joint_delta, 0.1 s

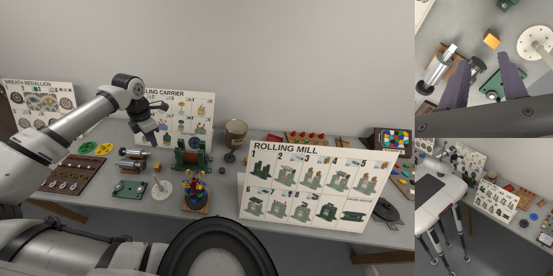R joints -97 104 80 110 73 95 21, 588 288 1055, 0 1 -100, -60 -80 0, 34. Torso joints 665. Base. Head 9 46. Camera 250 12 1458, 69 10 -72, 15 -99 0

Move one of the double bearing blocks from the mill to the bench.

R520515494512483497371500 B500500500 E499500
